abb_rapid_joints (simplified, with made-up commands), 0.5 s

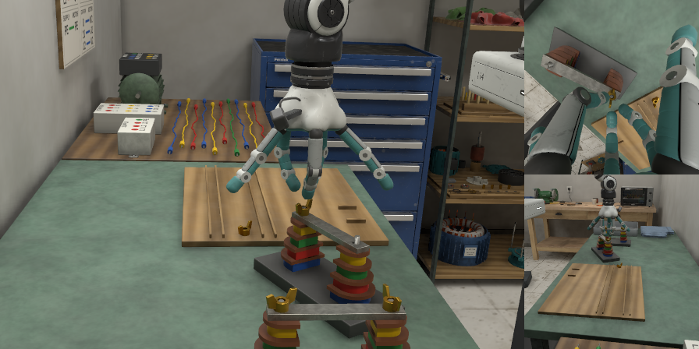R joints -22 33 111 0 37 109, 519 191 152, 0 0 -100, 5 -100 0, 22, tips 0 -19 147, 110 -36 132, 12 15 147, -11 15 147, -112 -36 130. Torso joints 763. Base. Camera 671 1071 451, -9 -95 -31, -100 9 4
MoveAbsJ [-22.4,32.7,110.7,0.3,36.7,109.3], v10, fine, tool0;
g_MoveTo 22.2;
Set_thumb [0.0,-19.1,146.6];
Set_index [110.3,-35.8,131.6];
Set_middle [11.8,15.3,146.9];
Set_ring [-10.8,15.5,146.5];
Set_little [-111.6,-36.3,129.7];
Set_torso [762.6];
Set_base [0.0,0.0,0.0];

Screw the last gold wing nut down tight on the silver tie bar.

MoveAbsJ [-16.2,30.0,109.0,0.0,41.1,90.5], v150, fine, tool0;
g_MoveTo 20.5;
Set_thumb [0.0,-19.3,146.7];
Set_index [112.9,-36.6,129.0];
Set_middle [10.8,14.3,146.4];
Set_ring [-10.5,14.6,146.5];
Set_little [-111.9,-36.5,129.4];
Set_base [0.1,0.1,0.0];
